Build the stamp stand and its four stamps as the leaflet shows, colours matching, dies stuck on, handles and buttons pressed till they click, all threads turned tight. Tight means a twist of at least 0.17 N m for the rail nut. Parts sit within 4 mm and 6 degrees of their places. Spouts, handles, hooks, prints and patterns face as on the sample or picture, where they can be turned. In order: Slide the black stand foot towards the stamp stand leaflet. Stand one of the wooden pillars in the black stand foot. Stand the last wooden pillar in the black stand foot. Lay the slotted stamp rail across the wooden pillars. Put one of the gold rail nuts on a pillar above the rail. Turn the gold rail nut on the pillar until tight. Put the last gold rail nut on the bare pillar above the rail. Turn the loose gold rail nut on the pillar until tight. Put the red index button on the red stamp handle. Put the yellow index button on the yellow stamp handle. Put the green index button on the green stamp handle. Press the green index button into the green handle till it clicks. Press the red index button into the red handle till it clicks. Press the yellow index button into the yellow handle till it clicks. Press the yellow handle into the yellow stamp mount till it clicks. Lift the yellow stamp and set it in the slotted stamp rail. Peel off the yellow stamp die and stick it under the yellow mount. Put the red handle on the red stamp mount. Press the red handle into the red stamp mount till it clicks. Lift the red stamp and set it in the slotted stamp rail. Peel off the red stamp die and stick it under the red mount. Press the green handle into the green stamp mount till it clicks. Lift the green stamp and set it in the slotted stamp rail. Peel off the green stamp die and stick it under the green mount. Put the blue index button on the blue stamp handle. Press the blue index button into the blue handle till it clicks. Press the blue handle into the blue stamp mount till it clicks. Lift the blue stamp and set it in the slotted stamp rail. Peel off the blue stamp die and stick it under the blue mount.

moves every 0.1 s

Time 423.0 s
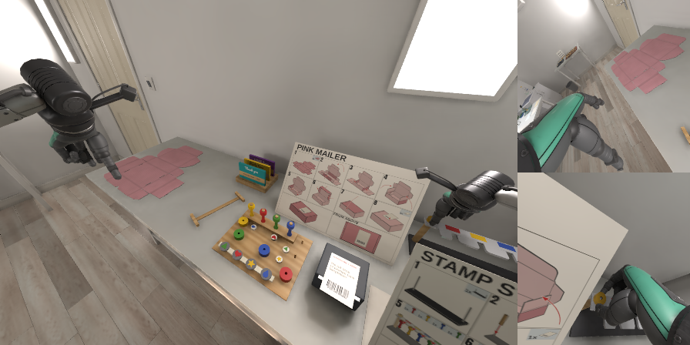C536 R633611339500600501581500559008t513531624i515564625m507545563r490542556l478542551e621544239 L400562340500600501584501445096t515512623i524394624m506393625r490460566l479461559e373533258 E509531

R501499501499507500500t505516495i502489497r500501500
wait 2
Rt504512497i501492498
Rt501504499i500497499
Rt500499500i500501500
Rt500499500i500501500
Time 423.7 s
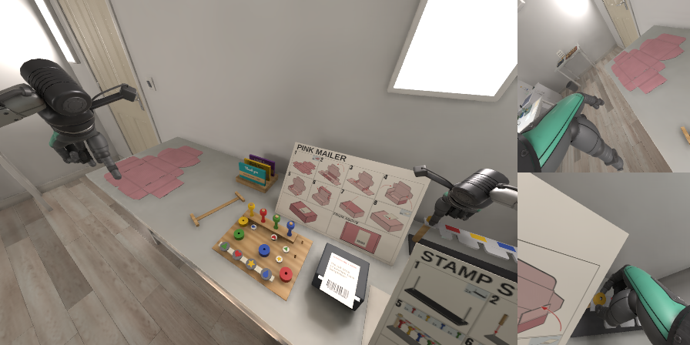C536 R633611339500600500582500557011t513528624i516565625m507545563r490543556l478542551e621544241 L400562340500600501584501445096t515512623i524394624m506393625r490460566l479461559e373533258 E509531

Rt500499500i500502500
Rt501499500i500503500
Rt501498500
Ri500501500
hold
Rt501498500i500501500m500499505r500500503l500500502
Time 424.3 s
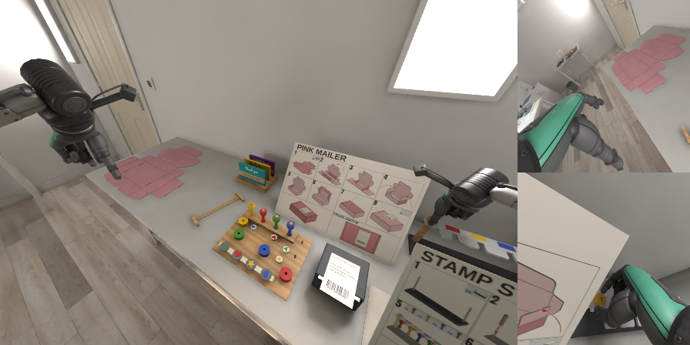C536 R633611339500600500582500557015t514526624i516568625m507545563r490543556l478542551e621544241 L400562340500600501584501445096t515512623i524394624m506393625r490460566l479461559e373533258 E509531

R500500500500499500500i500502500m500499506r500500504l500499503
R500500500500493500500t501498500m500500506r500497505l501497504
R500499499500485500500m500500506r500497504l501498505
R500499499500470500500m500500505r500500503l500500503
R500499499500458500500r500501503l500500503
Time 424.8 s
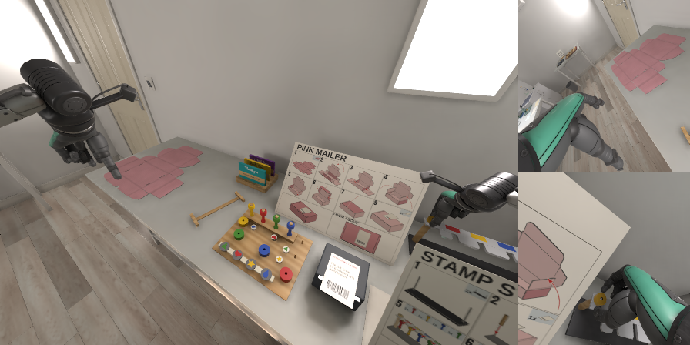C536 R633611339499600499561501579018t515524624i516570625m507543573r490541563l478540557e622544237 L400562340500600501584501445096t515512623i524394624m506393625r490460566l479461559e373533258 E509531

R501499499501456499500r500500502
R501499500501459500500r500500502
R501500500501462500500r500500502l500500501
R501499501501463500500r500500501
R501499500500463500500
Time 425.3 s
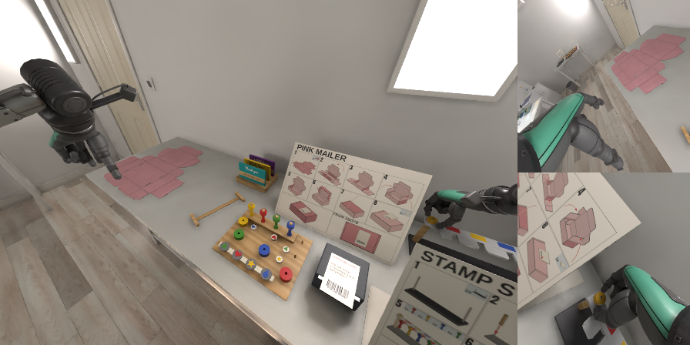C536 R633611339500600499493501600018t515524624i516570625m507544574r490541566l478539559e623545234 L400562340500600501584501445096t515512623i524394624m506393625r490460566l479461559e373533258 E509531

R501500500500460500500
R501500500500456499500e489508529
R500500500501458500500m499500501
R499500501501465500500
R499501500500476500500
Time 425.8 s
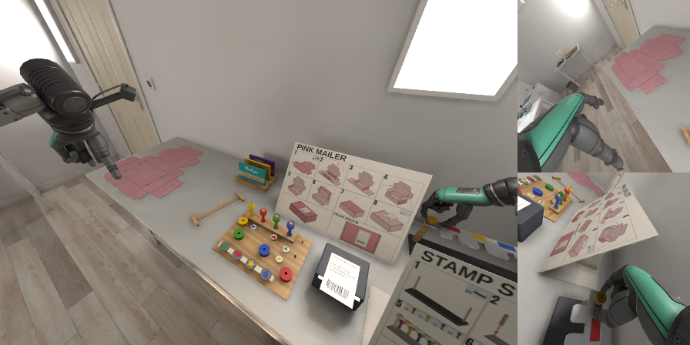C536 R633611339499600500432500573018t515524624i516570625m506543574r490541566l478539559e617549249 L400562340500600501584501445096t515512623i524394624m506393625r490460566l479461559e373533258 E509531

R500500500500488499500
hold
hold
Rt500504500i499498500
hold
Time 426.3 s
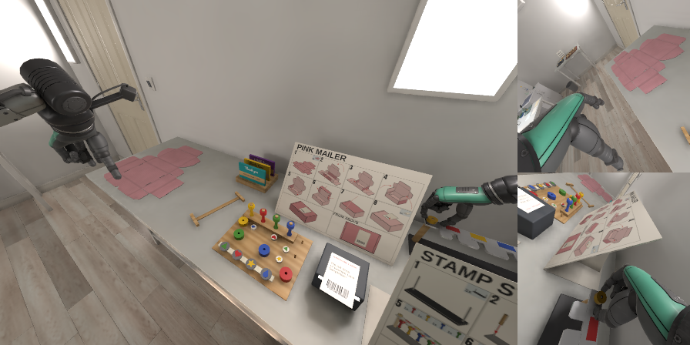C536 R633611339500600500427500569016t515525624i515569625m506543574r490541566l478539559e615549253 L400562340500600501584501445096t515512623i524394624m506393625r490460566l479461559e373533258 E509531

Rt500504500i499497500
Rt500504500i500497500
Rt500504500i500496500
Rt500504500i500501500
Rt500503500
Rt500504500
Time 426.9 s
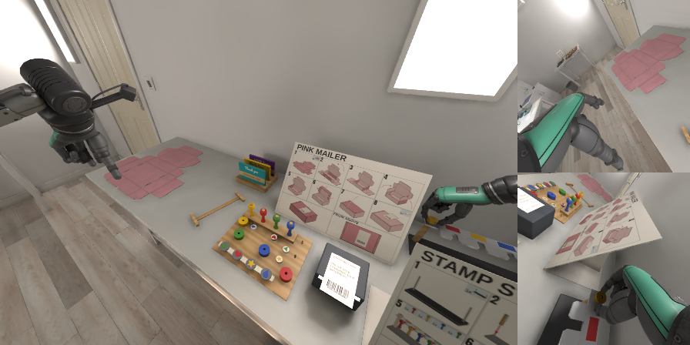C536 R633611339500600500427500569010t515531624i515569625m506544574r490541566l478539559e615549253 L400562340500600501584501445096t515512623i524394624m506393625r490460566l479461559e373533258 E509531

Rt500503499i500494499m500500499
Rt501509497i502488498m500500497r500500497l501500498
Rt501514495i502484496
Rm500500497r500500497l501500497
R500499499500503500500t501514496m500500497r500500497
R500499499500509500500i502486496m500500497l500500498
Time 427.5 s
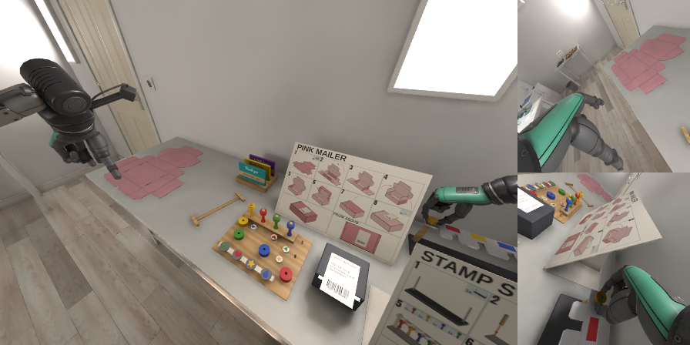C536 R633611339500600500428500570007t515533624i515566625m506544570r490541562l479539556e615549252 L400562340500600501584501445096t515512623i524394624m506393625r490460566l479461559e373533258 E509531

R500499500500521500500m500500497r500500497l500500498
R500499500500536500500
R500499500501544501500t502514495m500500497r500500497l500501498e516486460
R500499500501543501500
R500499500501539501500m500500497r499501498l500501498
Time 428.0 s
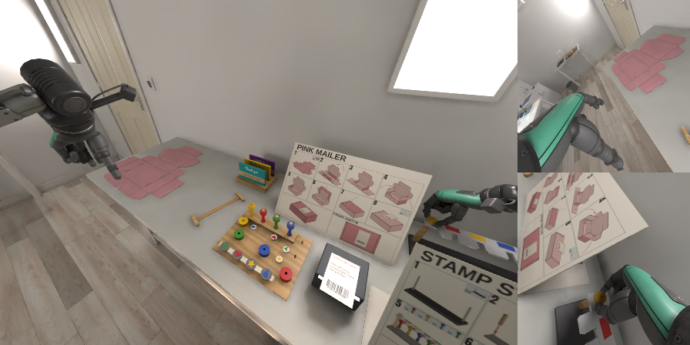C536 R633611339500600499480501598007t515532624i516566625m506544566r491540558l479540553e622545237 L400562340500600501584501445096t515512623i524394624m506393625r490460566l479461559e373533258 E509531

R499499501501538501500
R499499501500538501500t503515495m500501498r500501499l500501498
R499499501500539501500
R500499501500542500500r500501499
R501499501500545500500
